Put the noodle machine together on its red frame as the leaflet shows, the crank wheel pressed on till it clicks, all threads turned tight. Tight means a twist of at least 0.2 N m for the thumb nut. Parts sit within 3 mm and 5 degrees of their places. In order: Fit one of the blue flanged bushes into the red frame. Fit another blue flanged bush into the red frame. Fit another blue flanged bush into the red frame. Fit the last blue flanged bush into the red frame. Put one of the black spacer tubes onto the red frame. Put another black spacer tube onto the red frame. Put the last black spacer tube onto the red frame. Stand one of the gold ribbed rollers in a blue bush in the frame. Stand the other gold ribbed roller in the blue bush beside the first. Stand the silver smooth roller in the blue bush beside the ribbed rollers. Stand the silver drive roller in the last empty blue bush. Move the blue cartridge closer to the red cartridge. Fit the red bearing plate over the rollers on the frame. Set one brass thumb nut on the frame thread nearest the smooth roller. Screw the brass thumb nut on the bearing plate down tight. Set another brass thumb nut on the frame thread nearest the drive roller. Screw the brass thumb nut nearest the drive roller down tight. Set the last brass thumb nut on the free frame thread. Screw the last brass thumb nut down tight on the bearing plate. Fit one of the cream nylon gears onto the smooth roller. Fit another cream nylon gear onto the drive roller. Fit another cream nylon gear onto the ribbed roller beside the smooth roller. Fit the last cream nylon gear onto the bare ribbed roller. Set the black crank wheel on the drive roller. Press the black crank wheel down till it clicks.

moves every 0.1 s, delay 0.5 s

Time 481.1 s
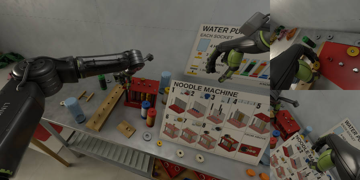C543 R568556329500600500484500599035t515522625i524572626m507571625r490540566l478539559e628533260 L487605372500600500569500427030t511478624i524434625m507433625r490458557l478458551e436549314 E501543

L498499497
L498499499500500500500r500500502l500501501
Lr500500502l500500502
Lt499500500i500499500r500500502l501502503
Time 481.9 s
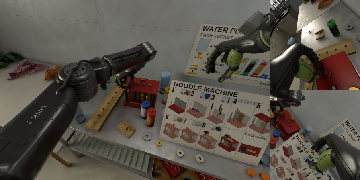C543 R568555329500600500484500599035t515522625i524572626m507571625r490540566l478539559e628533260 L488604372500600500600500494027t516474624i524433625m507432625r490459561l478459554e462552313 E501543

L499500499500512500500t500497499i500503499m500502499
L499500499501527499500t500492498i499504499m499504499r500500498l500500499
L498500499501539499500t500488496i499506497m499507497r500500497l501500497
L498499499500545500500e454492501
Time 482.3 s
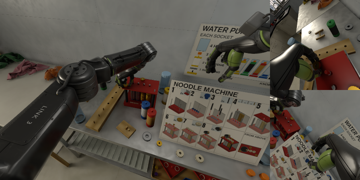C543 R568556329500600500484500599035t515522625i524572626m507571625r490540566l478539559e628533260 L488604372500600500600500492022t516472625i524435626m507435626r490460565l479461559e462552313 E501543

L498499499500547500500t499487497i499506499r500500497l501499497
L498499500501547500500i499506499r500500497e454492495
L498499500501547500500l500500498
L498500500500547500500r500500497l500500498
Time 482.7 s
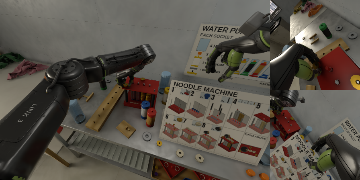C543 R568556329500600500484500599035t515522625i524572626m507571625r490540566l478539559e628533260 L488605372500600500594500465018t516470624i523437625m506436625r490460565l479461559e454551314 E501543

L497500500500548500500e459503489
L497500500501548499500t498488496r500499497l500499498
L498500500501547499500e470505489
L498500500501544500500
